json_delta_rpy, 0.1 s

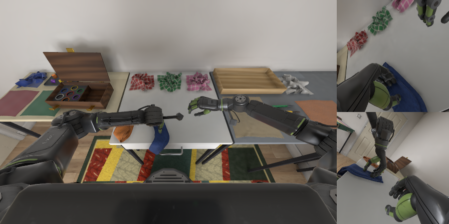R 444 -140 851, 12 48 -87, 22 85 49, 24, tips 15 27 124, 21 66 125, 4 67 125, -13 67 122, -27 68 110. L 377 44 801, -22 0 -98, -97 -6 22, 28, tips 15 -24 124, 21 -68 125, 4 -68 125, -12 -70 121, -28 -72 109. Base. Head 0 55. Camera 94 -1 1363, 57 0 -82, 0 -100 0

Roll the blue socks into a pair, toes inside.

{"left": {"position": {"x": 6.6, "y": -0.8, "z": -0.4}, "rotation": {"roll": 0.0, "pitch": 0.0, "yaw": 0.4}, "grip": 0.32}}
